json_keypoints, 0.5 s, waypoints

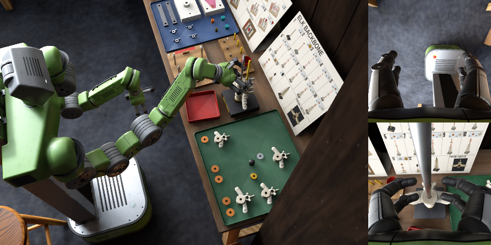R 788 0 1005, 80 0 -60, 0 -100 0, 44, tips 18 -30 131, 18 30 131, -18 30 131, -18 -30 131. L 342 184 715, 0 0 -100, 0 -100 0, 126, tips 18 74 147, 18 -74 147, -18 -74 147, -18 74 147. Base. Camera 401 -746 2196, 7 47 -88, 96 -28 -7
{"right": {"points": [692.0, 0.6, 1077.6, 787.7, 32.2, 1005.1, 787.6, -31.6, 1005.2], "thumb": [18.4, -30.2, 131.0], "index": [18.4, 29.6, 130.6], "middle": [-18.4, 30.0, 130.6], "ring": [-18.4, -30.3, 130.7]}, "left": {"points": [342.4, 184.5, 835.1, 342.5, 111.2, 715.2, 342.3, 257.3, 715.0], "thumb": [18.4, 74.0, 146.6], "index": [18.4, -74.1, 146.5], "middle": [-18.4, -74.1, 146.5], "ring": [-18.4, 74.1, 146.5]}, "base": [0.0, 0.0, 0.000]}

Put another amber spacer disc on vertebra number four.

{"right": {"points": [631.7, -24.9, 1076.4, 727.1, 3.9, 1004.3, 728.1, -50.5, 1004.3], "thumb": [18.4, -26.1, 130.0], "index": [18.4, 25.7, 129.6], "middle": [-18.4, 26.1, 129.6], "ring": [-18.4, -26.4, 129.7]}, "base": [0.0, 0.1, 0.000]}
